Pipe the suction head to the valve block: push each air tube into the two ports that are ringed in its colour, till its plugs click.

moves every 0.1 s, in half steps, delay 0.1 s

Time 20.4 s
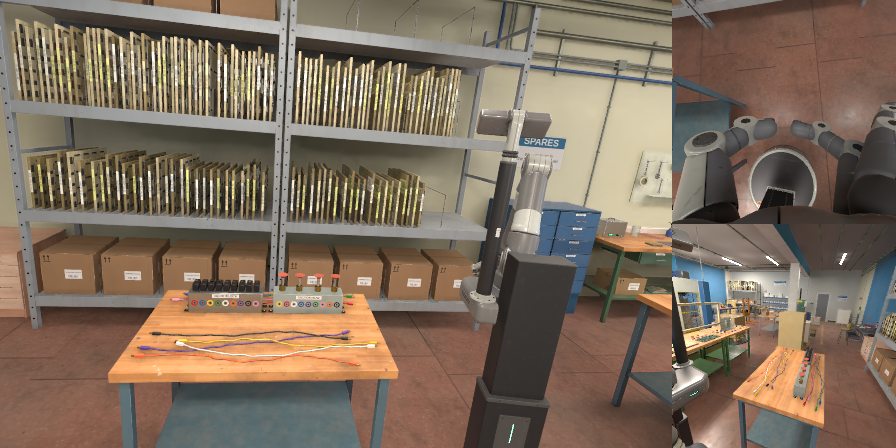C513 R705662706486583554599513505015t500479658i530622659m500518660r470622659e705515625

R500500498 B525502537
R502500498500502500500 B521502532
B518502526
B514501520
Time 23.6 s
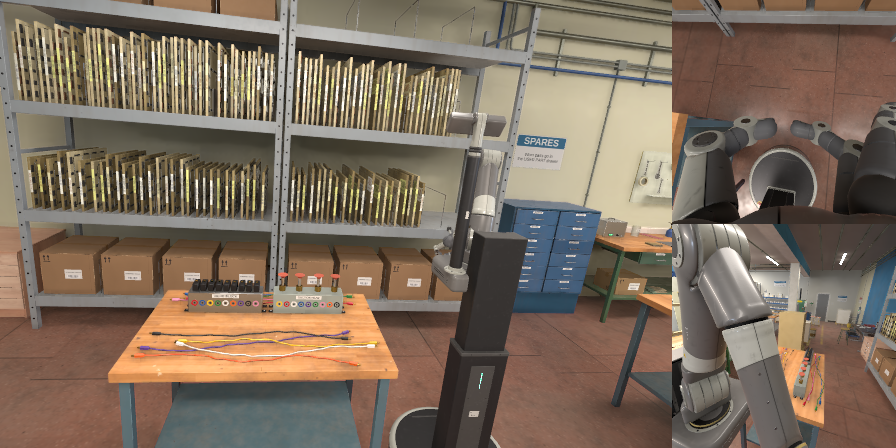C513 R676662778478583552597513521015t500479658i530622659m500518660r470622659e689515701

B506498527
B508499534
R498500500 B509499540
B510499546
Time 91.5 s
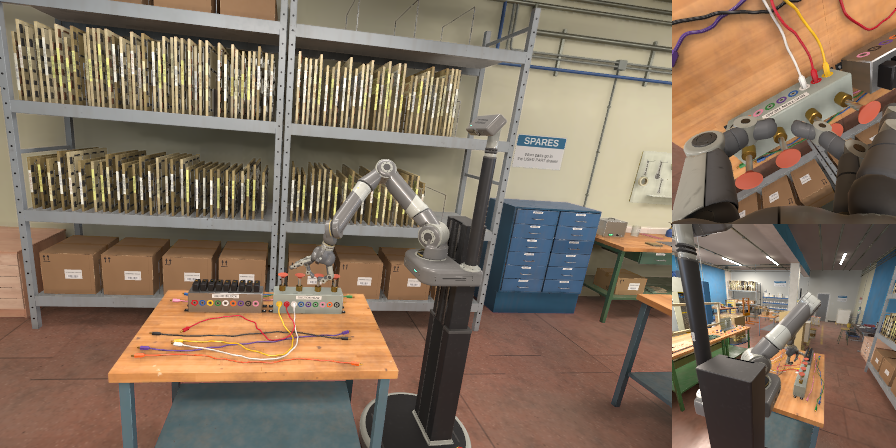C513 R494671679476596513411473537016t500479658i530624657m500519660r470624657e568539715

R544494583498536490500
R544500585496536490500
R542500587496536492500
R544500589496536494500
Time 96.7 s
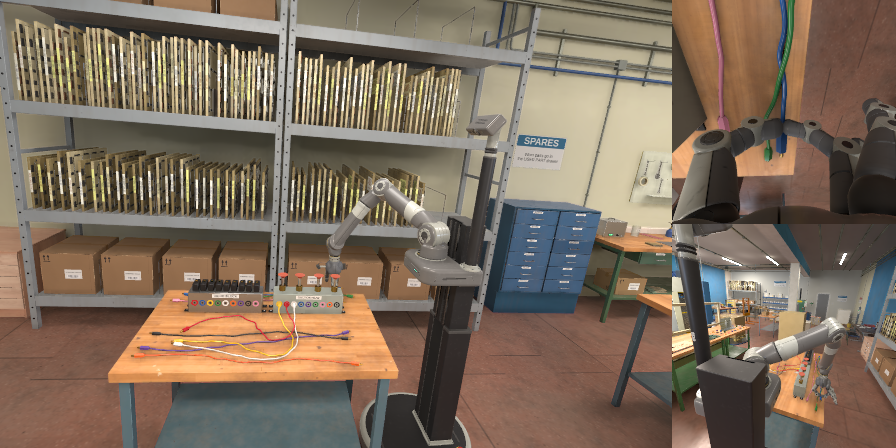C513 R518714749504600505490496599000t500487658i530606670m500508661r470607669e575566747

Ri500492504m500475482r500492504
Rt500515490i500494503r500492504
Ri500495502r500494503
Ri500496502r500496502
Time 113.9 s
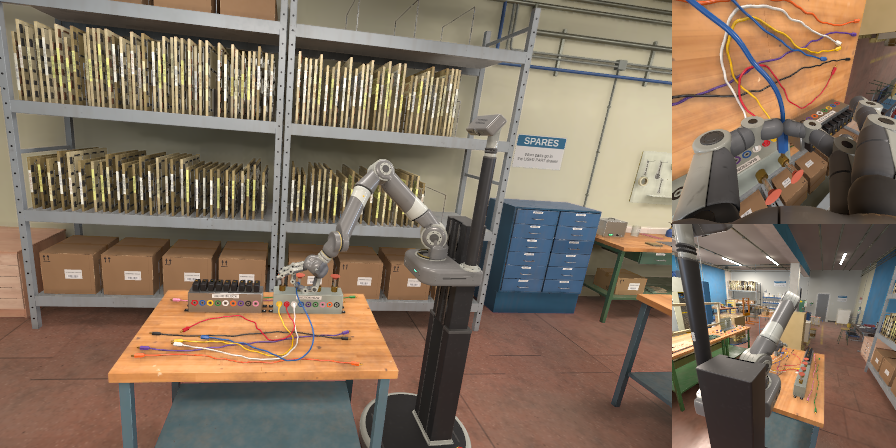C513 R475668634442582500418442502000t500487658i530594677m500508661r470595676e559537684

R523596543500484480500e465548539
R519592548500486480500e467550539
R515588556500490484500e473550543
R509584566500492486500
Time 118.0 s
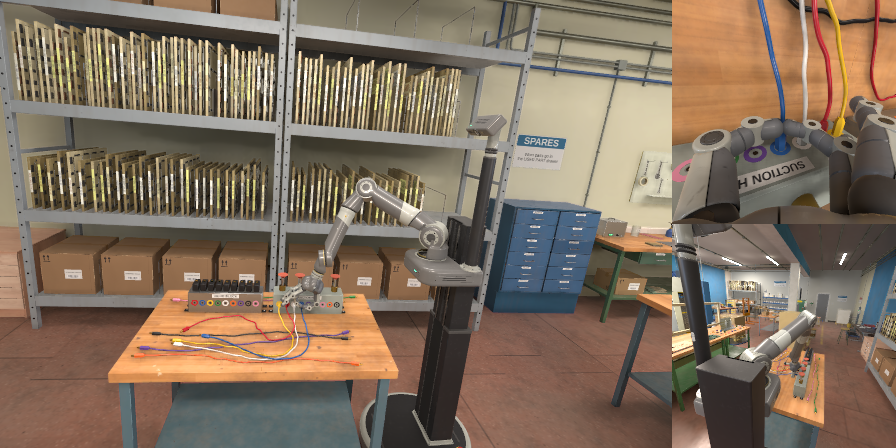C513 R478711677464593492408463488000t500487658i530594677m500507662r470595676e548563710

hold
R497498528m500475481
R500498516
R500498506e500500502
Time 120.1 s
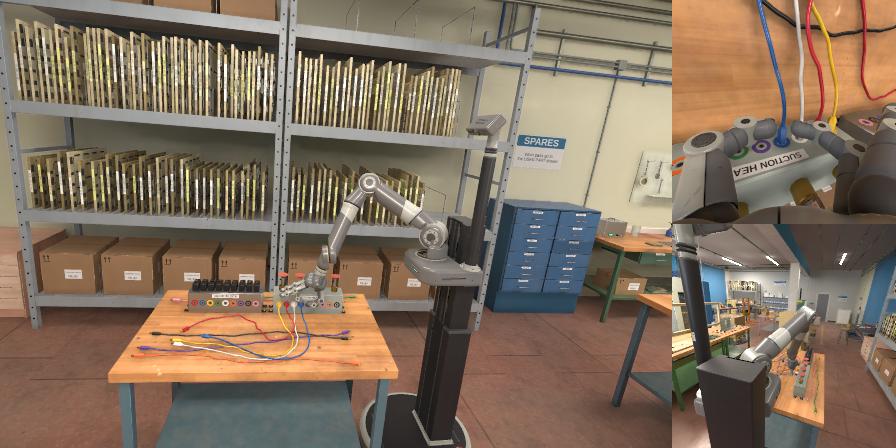C513 R483703673464593495408463490016t500479657i530625657m500519660r470625657e550556708

R551488469502526492500
R557496467502532488500
R559496465502534488500
R559496465502534488500
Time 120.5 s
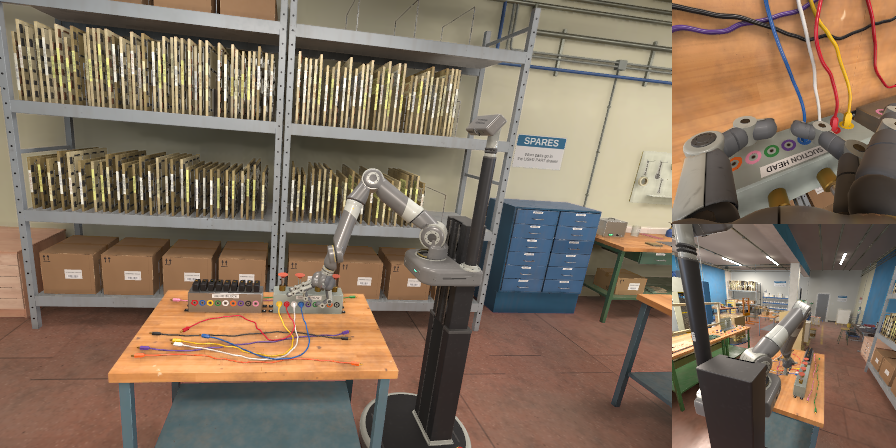C513 R494700666470595503405470509016t500479658i530625657m500519660r470625657e552550700

R561496465500534486500e501488466
R561498467500534486500e501492472
R559496469500534488500e501492472
R559496467498534488500e501492474
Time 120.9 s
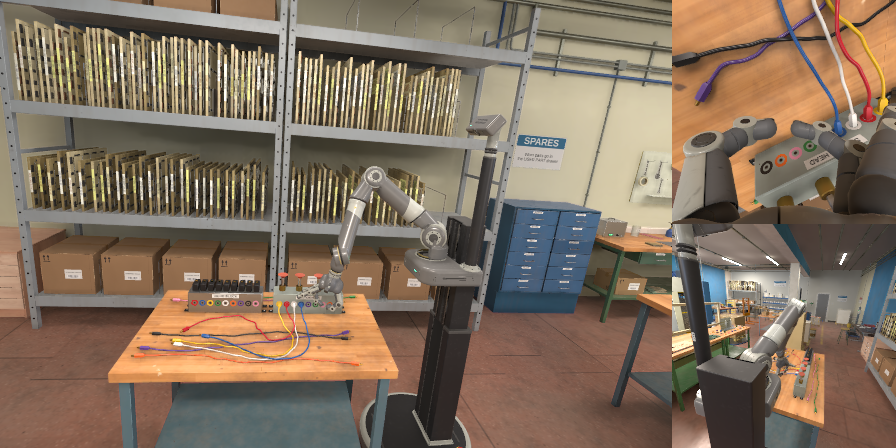C513 R508699659480598510409478534016t500479658i530625657m500519660r470625657e552546691

R559498465496534488500
R559498467496534488500
R559496469496532488500
R557496469494532488500
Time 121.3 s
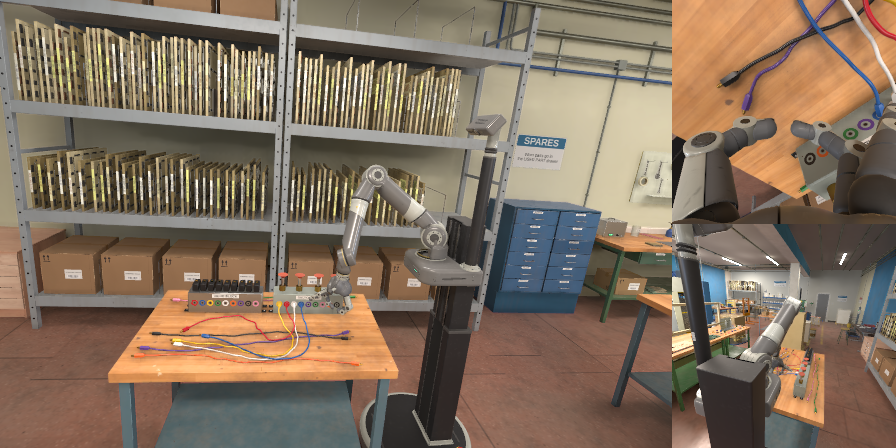C513 R521699652491599511419486557016t500479658i530625657m500519660r470625657e553544686

R555496469494532490500
R545498477496526492500
R530498485496516494500
R516500492498508496500
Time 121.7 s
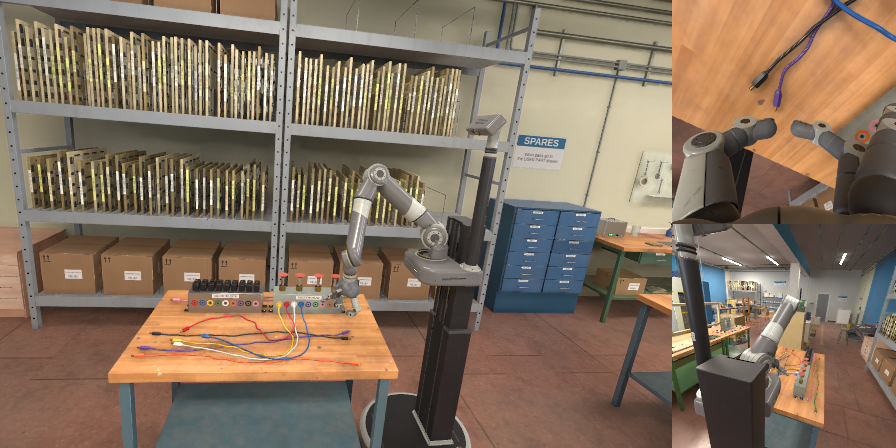C513 R532698646499600508433493574016t500479658i530625657m500519660r470625657e554543683

hold
hold
hold
R492522498
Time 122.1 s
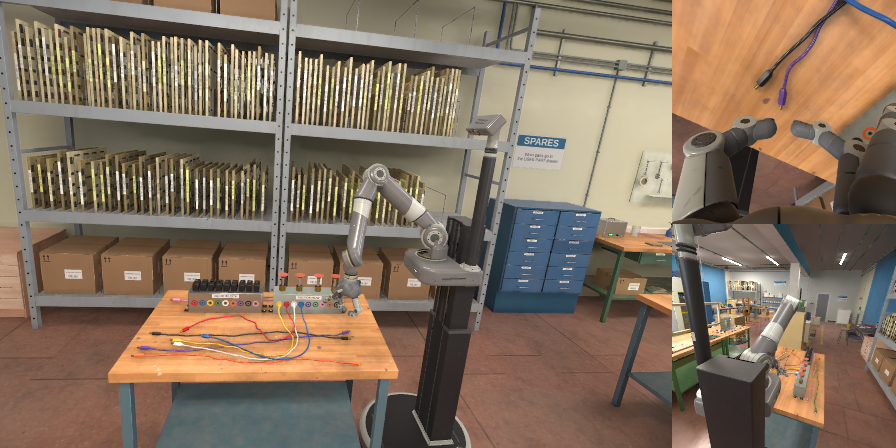C513 R533698645501600508434495575016t500479658i530625657m500519660r470625657e554543683

R482548494498500500500
R474572489
R472584489498500500500
R482578492
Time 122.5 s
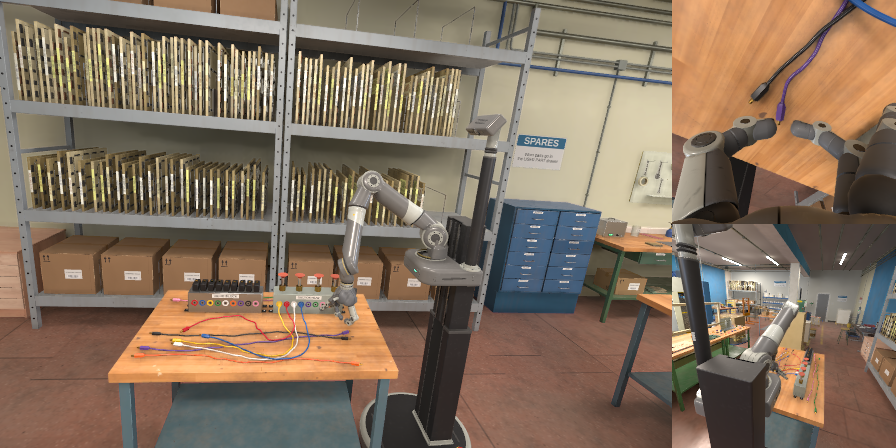C513 R529710643502600507434496575016t500479658i530625657m500519660r470625657e548551681

R492564496
R498544498
R500530502
R500514502
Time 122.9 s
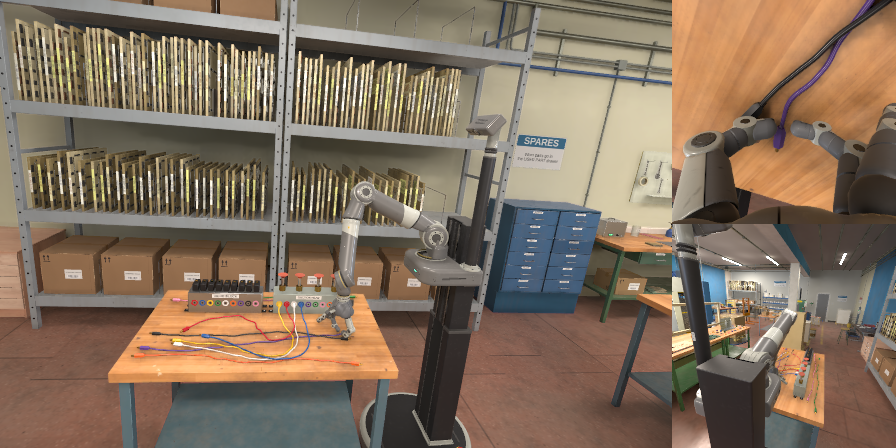C513 R527722642502600506434496575016t500479657i530625657m500519660r470625657e541563676

Rt500504501m500496500
R498510500t500505501
R498510500m500496500
Rt500504501m500496500
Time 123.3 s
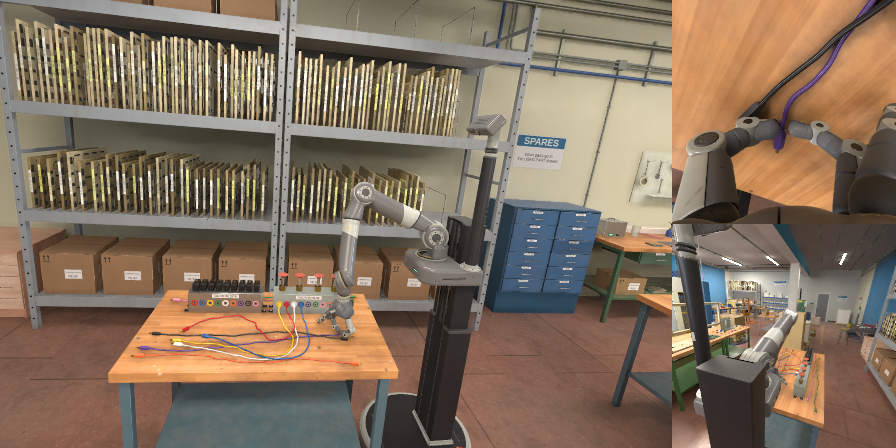C513 R528723643502600505434498575009t500483656i530625657m500515660r470625657e540564678

R496510500m500496501
Rt500502502m500496501
Rt500503501m500495500
Rt500503501m500495500
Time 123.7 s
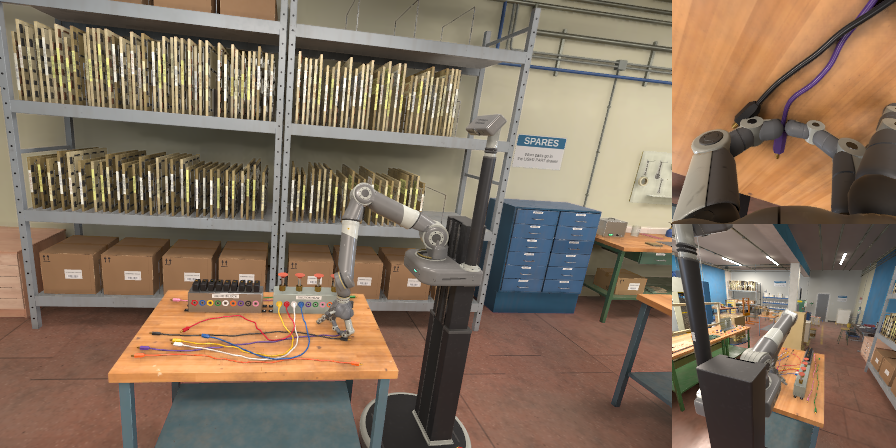C513 R527724643502600506434497575001t500487657i530625657m500511660r470625657e540565677

Rt500504500m500494499
Rt500504500m500494499
Rt500502498m500494496
Rt500508495i500497503m500485491r500497503
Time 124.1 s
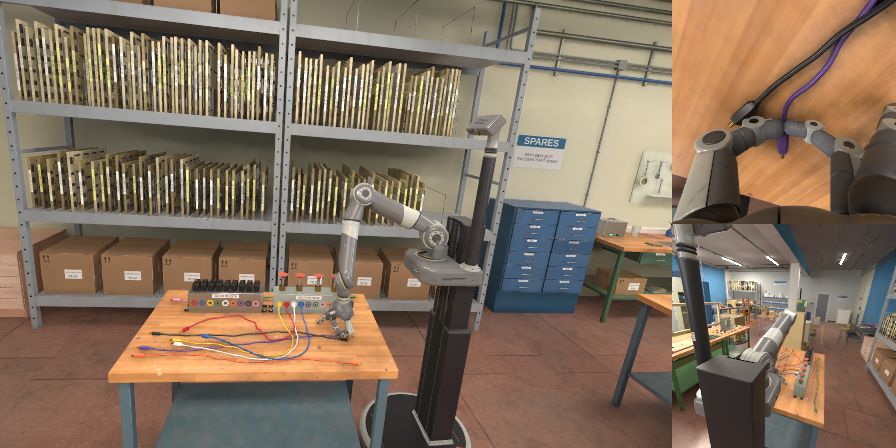C513 R527724643501600506434496575000t500488659i530625657m500510662r470625657e540564675

R500496500t500513491i500493506m500477484r500493506
R500480500t500515490i500492507m500475482r500491508
R500462500i500492506r500492506
R500454502i500492506r500492506
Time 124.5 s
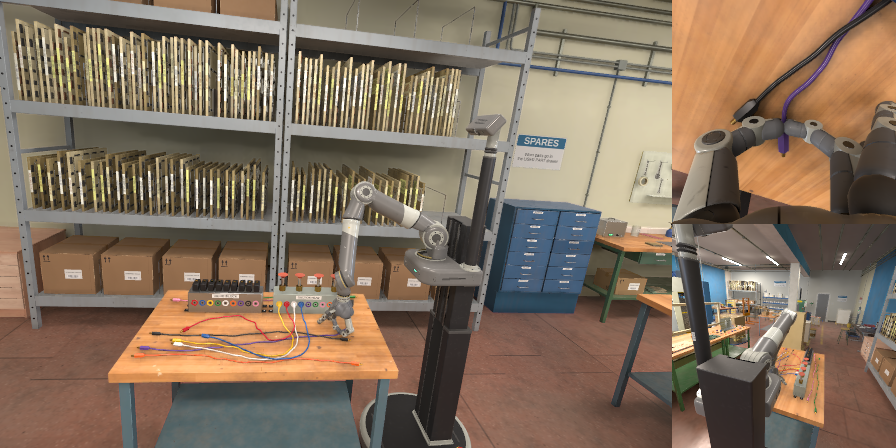C513 R527721642501600506434496575000t500488658i530618663m500509662r470618663e541563676

R502460502i500492506r500493505
R500478500i500492505
R500494500i500493504
Ri500496502r500501499
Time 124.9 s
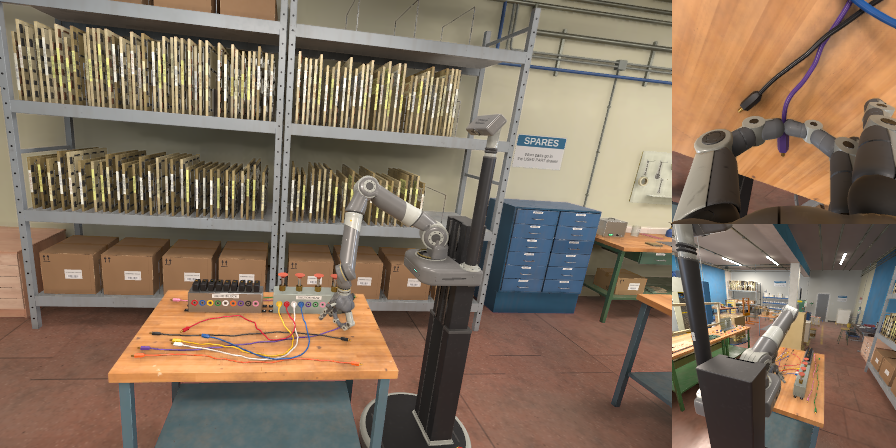C513 R527714643501600507434496575000t500488658i530608670m500509662r470606671e544557679

Ri500494503
Ri500493503
R498484500i500494503
R496460498500496500500i500494503
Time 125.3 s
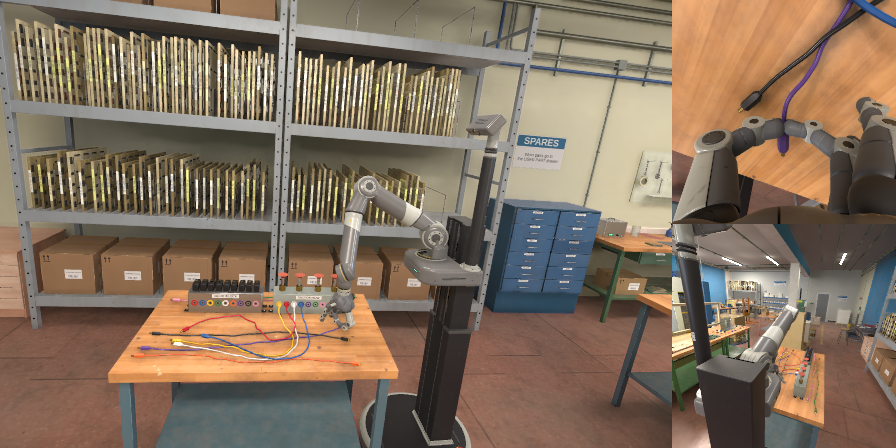C513 R527714643501600507434496575000t500488658i530600674m500509662r470603673e544557679

R488444492502486504500i500495502
R476440485506476506500
R466442479508468508500
R464446477508466508500
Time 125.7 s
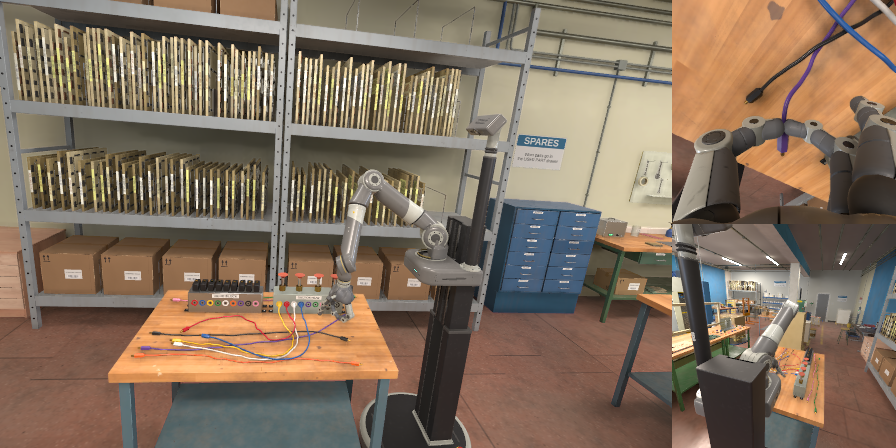C513 R523702640497600509425491566000t500488658i530594676m500509662r470603674e548550680

R466450481506466510500
R466456485504468510500
R464466491504468510500
R460476499504468510500
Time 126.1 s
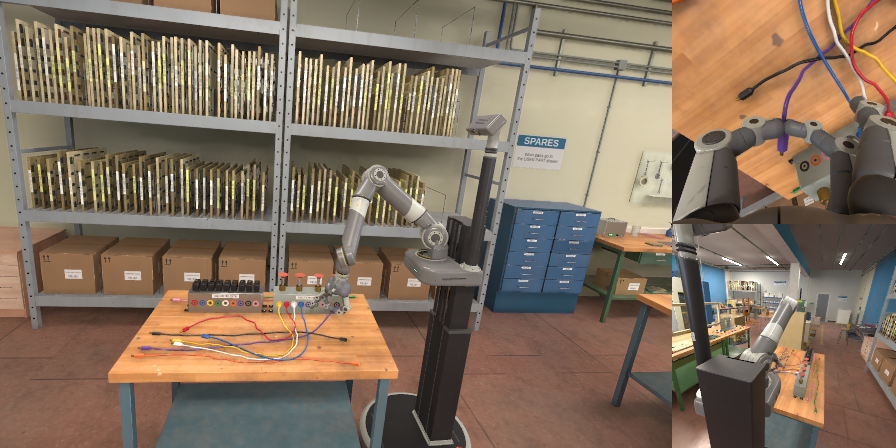C513 R515691636486598511412483544000t500488658i530594676m500509662r470603674e553544680

R460488505504466510500
R458500515504466512500
R455516527502468512500
R451532537500468512500
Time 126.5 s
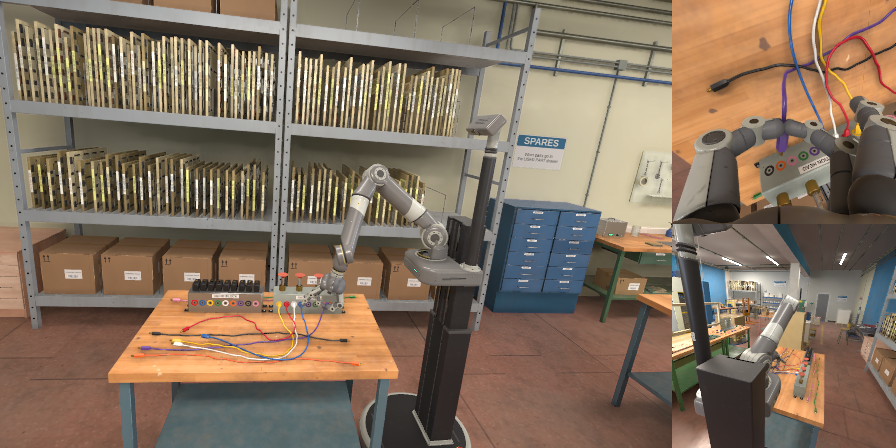C513 R506690639476597509405474519000t500488658i530594676m500509662r470603674e553543682

R449544549500468512500
R449552561498468512500
R455554567498472510500e481546564
R462552575498480508500e484550572
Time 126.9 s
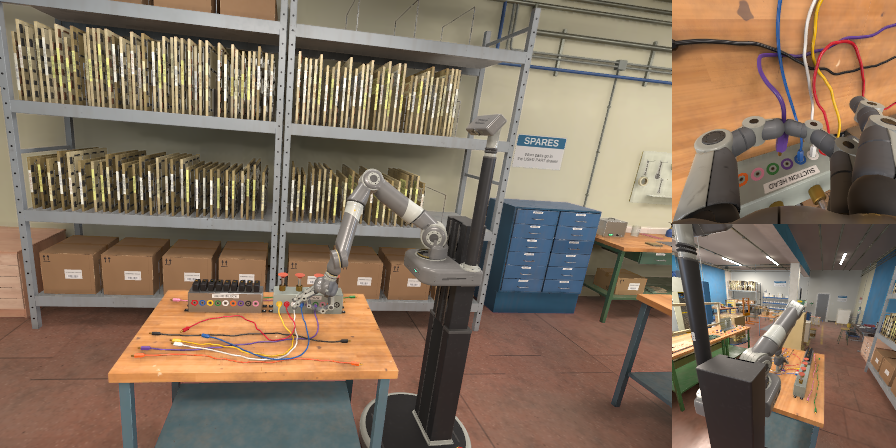C513 R494700650467594502406467496000t500488658i530594676m500509662r470603674e549550689

R474546575498486506500e493540568
R483538568498492504500e497536560
R491530558500496504500
R493522548
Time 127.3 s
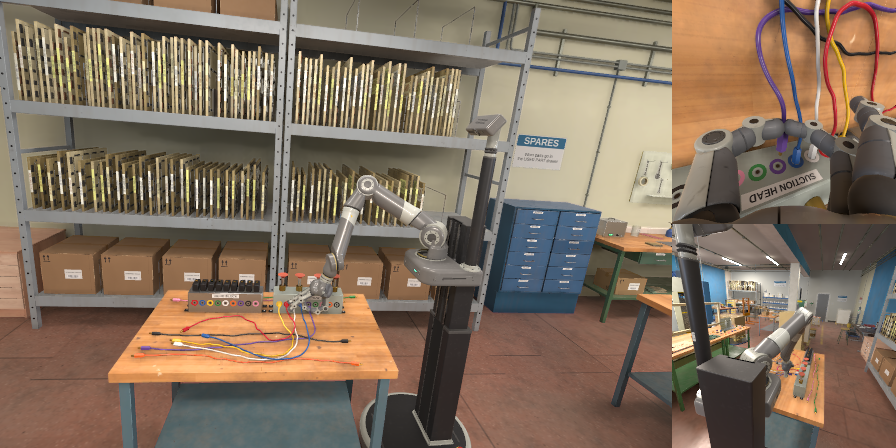C513 R489709665464593497408464487000t500488658i530594676m500509662r470603674e547559703

R495512530
R500504512500500500500
hold
R500500500
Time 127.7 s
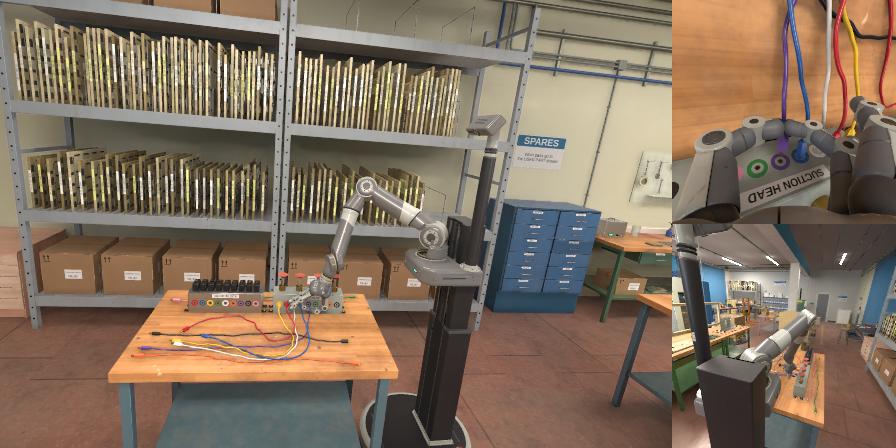C513 R488712670463593497408463486000t500488658i530594676m500509662r470603674e547562708

hold
hold
hold
R500500506502502502500
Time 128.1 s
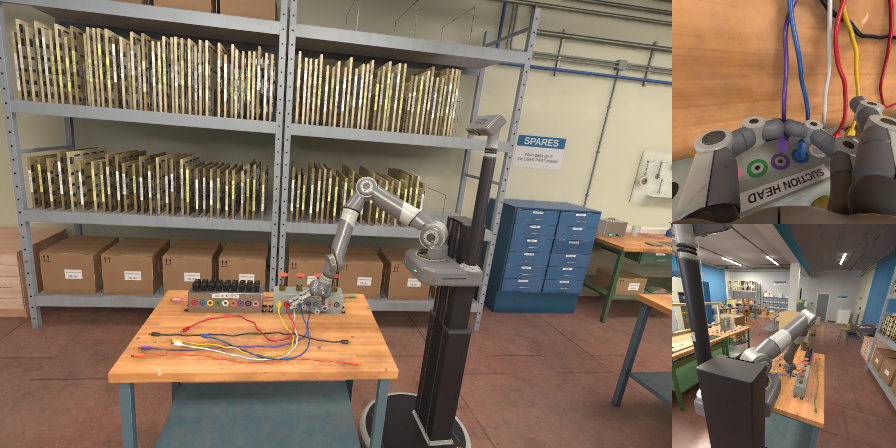C513 R488712670463593497408463486000t500488658i530594676m500509662r470603674e547562708

R500500514502504502500
R500500516
R498500512
R498500510502500500500
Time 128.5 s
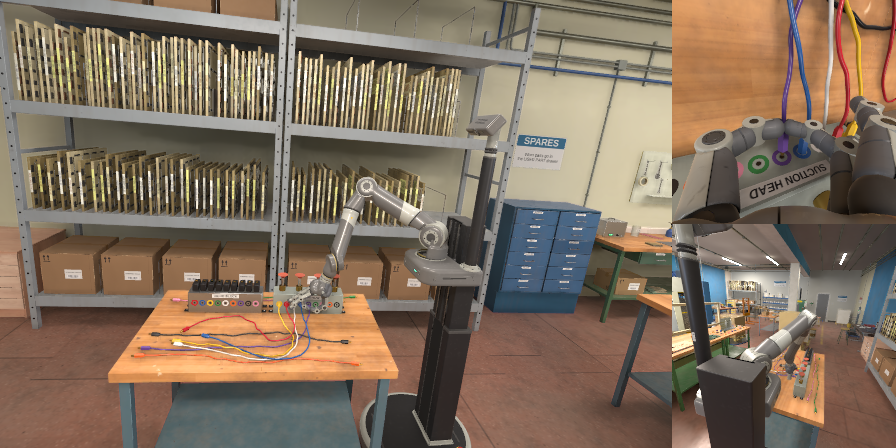C513 R488712673462593499408462488000t500488658i530594676m500509662r470603674e548562709

R498500508
R500500508
R500500508
R500500506
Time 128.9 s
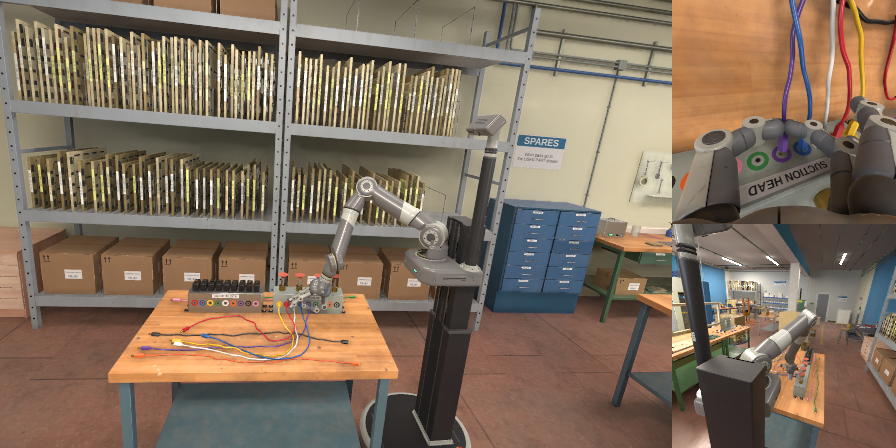C513 R488712675462593499408462487000t500488658i530594676m500509662r470603674e548562709

Re502502508
hold
hold
R498498512498500500500
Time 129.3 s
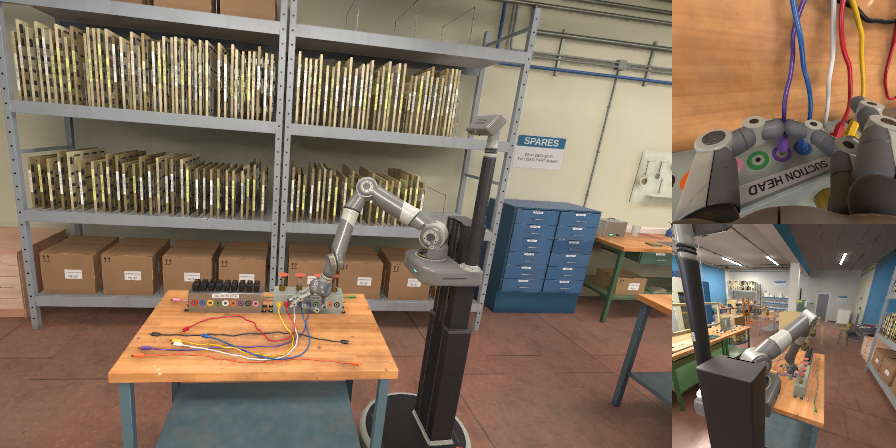C513 R488712675462593499408462487000t500488658i530594676m500509662r470603674e548562710

R498498520496498500500
R497498524496498500500
R497500524
R495500528
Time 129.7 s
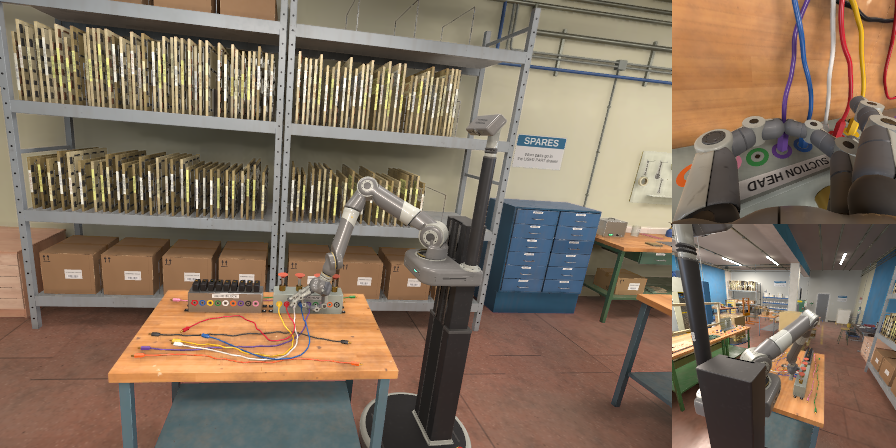C513 R488712677462593496408462487000t500488658i530594676m500509662r470603674e549562713

R495500534
R495500540
R495500538
R495500540
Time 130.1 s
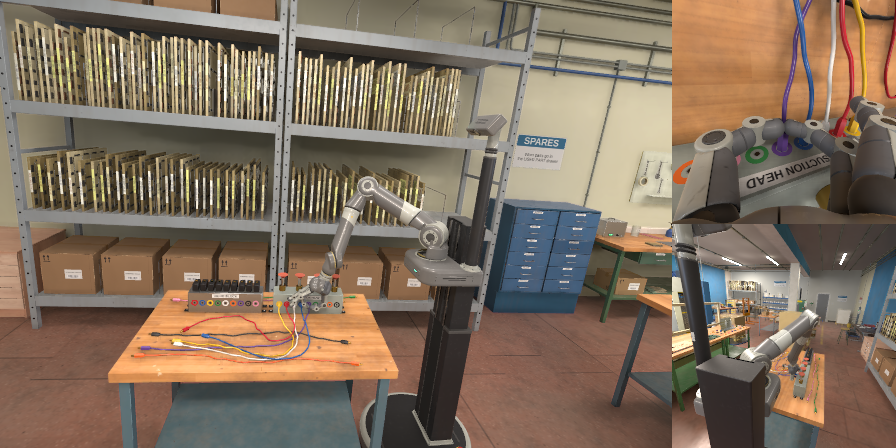C513 R488712678463593495408462487000t500489658i530594676m500509662r470603674e550562714

hold
R497500528e504500508
R498500516e502500504
R500500506e500500498
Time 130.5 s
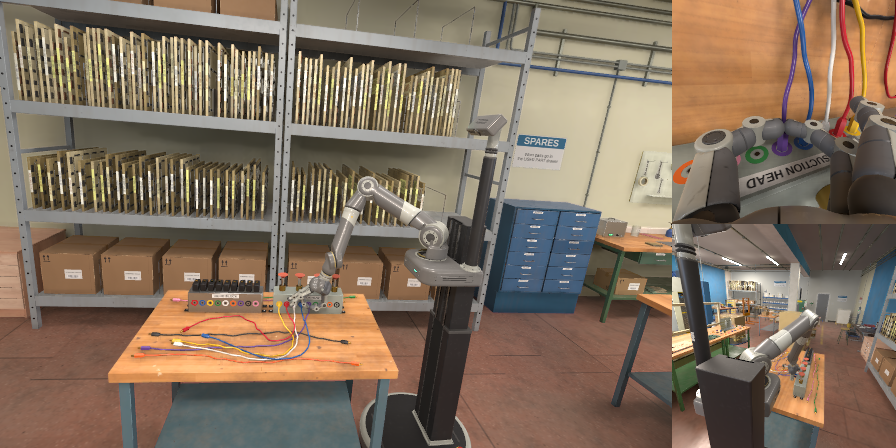C513 R488712678463593496408462487000t500489658i530594676m500509662r470603674e550562714

R502500498e498500496
R502500496e498500496
R500498494e498500498
R500498494
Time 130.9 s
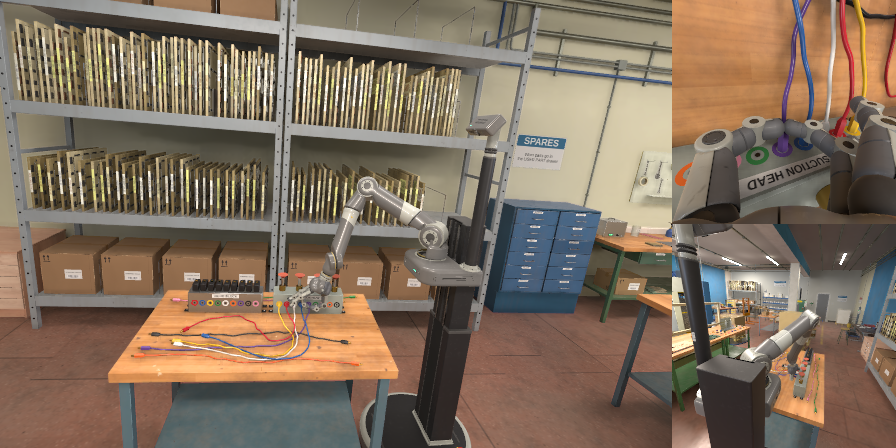C513 R488712677462593497408462487000t500489658i530594676m500509662r470603674e549562713

Rt500512492i500499501m500479485r500504497
R502500496r500505497
Rt500514491m500476483
Ri500501500
R500500498t500509493i500509496m500483487r500505496
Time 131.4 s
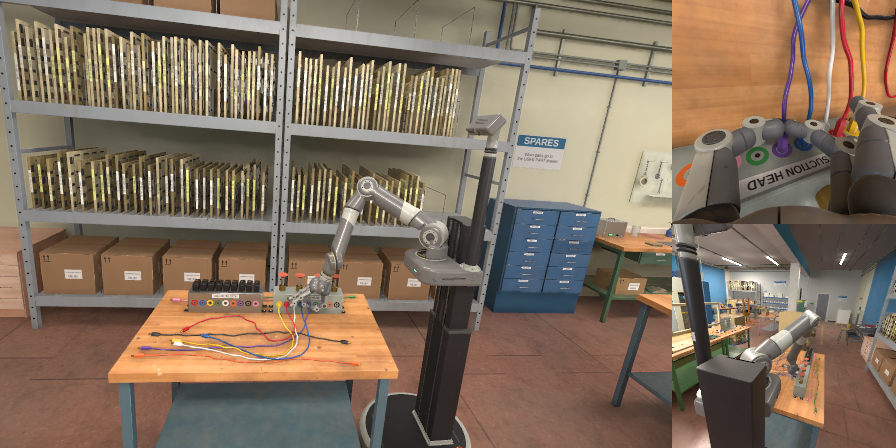C513 R488712677462593497408462487000t500488658i530594677m500509662r470605672e549562713

R500500502t500499497i500520488m500497494r500513490
R500500502t500492499i500521487m500508498r500512491
R502496502t500491500i500516489m500510499r500512491
R510480494t500492501i500513490
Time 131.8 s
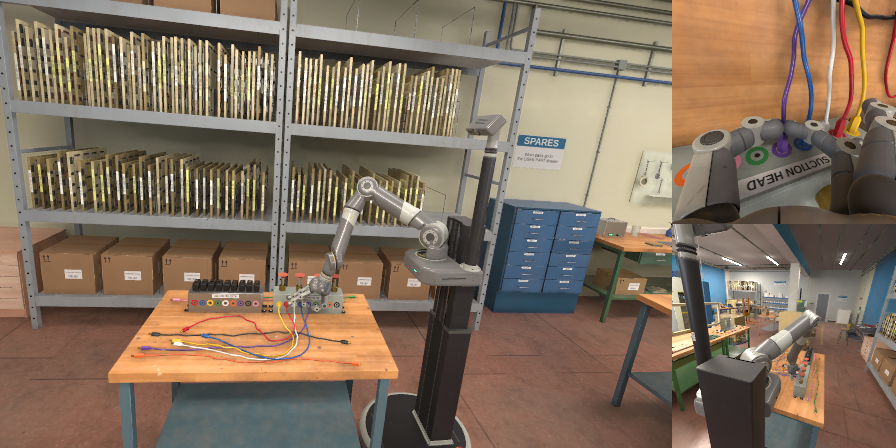C513 R488712677462593497408462487000t500487657i530611668m500510659r470612667e549562713

R518462482t500496501i500509493m500504501r500505496
R525450477500502498500i500506495r500505496
R528444479500508498500r500505496e525442469
R532434483500516496500r500505495e535430459
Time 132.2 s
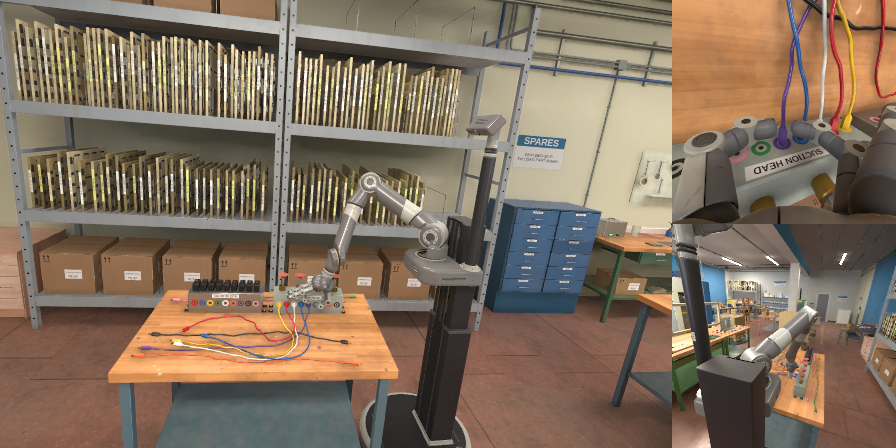C513 R491705674463593497408462488016t500479658i530624658m500519660r470619662e552554710

R538424489502524494500r500504496e545418443
R542416491502530492500r500504496e555412437
R546412495500532492500r500503497e565420455
R548420507500534492500e567434477
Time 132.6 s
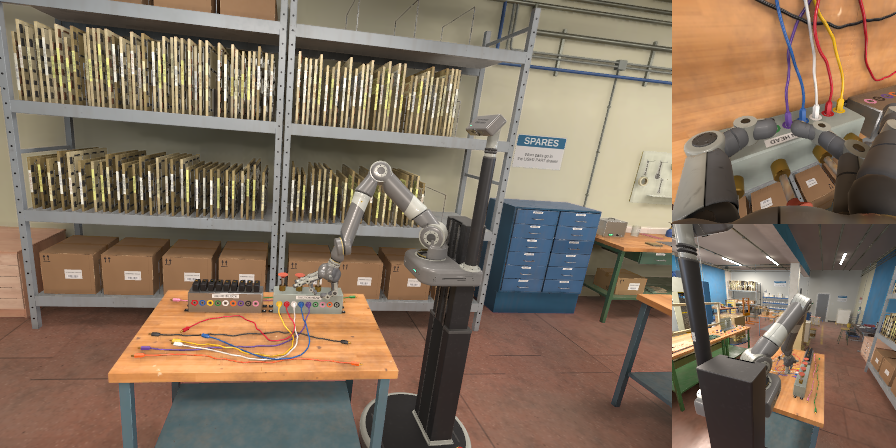C513 R499688672466594504406465504016t500479658i530624657m500519660r470620661e562538699

R550434521500536490500
R547450533498538490500r500503497
R547464543498538492500r500503497
R547478557498536492500r500503497e542480521
